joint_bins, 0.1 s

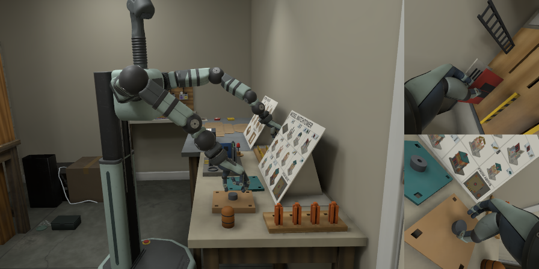R joints 115 61 27 97 14 8 -66, 521 -373 857, 0 1 -100, 99 14 0, 44, tips 13 11 105, 20 67 106, 5 67 105, -8 33 56. L joints 100 21 38 61 30 2 -28, 679 259 872, 0 0 -100, -98 -17 0, 0, tips 12 -31 105, 13 -48 106, 6 -37 62, -8 -34 55. Torso joints 764. Base. Camera 627 -1350 1267, -21 95 -22, 98 21 -4

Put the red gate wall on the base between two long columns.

128 128 128 128 128 128 128 140 128 128 128 128 128 128 128 128 128 128 128 128 131 129 128 130 129 128 128 0 128 128 128 128 128 128 128 128 128 128 128 128 128 128 128 128
